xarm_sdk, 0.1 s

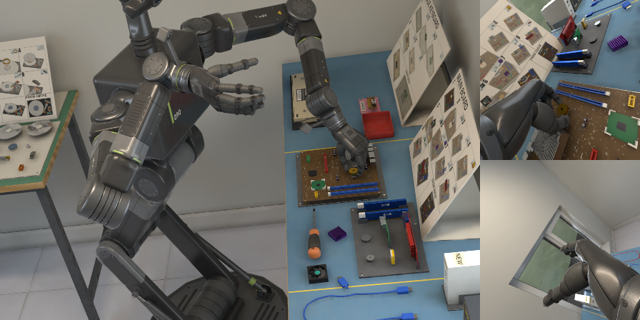R 456 -267 651, 87 49 1, 49 -87 -5, 96, tips 15 -12 123, 21 106 124, 4 106 125, -13 107 122, -28 104 102. L 456 211 47, 0 -1 -100, -95 30 -1, 16, tips 16 -25 124, 15 -68 126, 7 -44 67, -9 -40 60, -21 -40 54. Base. Camera 1125 -1438 1435, -43 68 -59, 89 43 -16
right.set_servo_cartesian([456.4, -266.9, 651.4, -84.0, -87.1, -66.9])
right.set_gripper_position(850)
right.move_thumb(14.9, -12.0, 123.1)
right.move_index(21.1, 105.7, 124.2)
right.move_middle(3.9, 106.3, 125.3)
right.move_ring(-12.5, 106.7, 121.6)
right.move_little(-28.2, 104.4, 102.2)
left.set_servo_cartesian([455.9, 211.1, 47.1, -179.7, -0.2, -107.5])
left.set_gripper_position(140)
left.move_thumb(15.8, -25.0, 124.1)
left.move_index(15.1, -67.8, 125.5)
left.move_middle(6.9, -43.9, 66.7)
left.move_ring(-9.4, -40.3, 59.5)
left.move_little(-21.3, -39.7, 54.2)
base.move(0.0, 0.0, 0.0)

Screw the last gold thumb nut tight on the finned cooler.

right.set_servo_cartesian([455.7, -266.6, 651.6, -84.6, -87.1, -66.2])
left.set_servo_cartesian([457.1, 210.3, 48.3, -179.7, -0.2, -80.0])
left.set_gripper_position(148)
left.move_thumb(15.6, -24.4, 124.1)
left.move_index(15.1, -68.7, 125.6)
left.move_middle(6.9, -43.9, 66.8)
left.move_ring(-9.5, -40.3, 59.5)
left.move_little(-21.3, -39.3, 53.7)
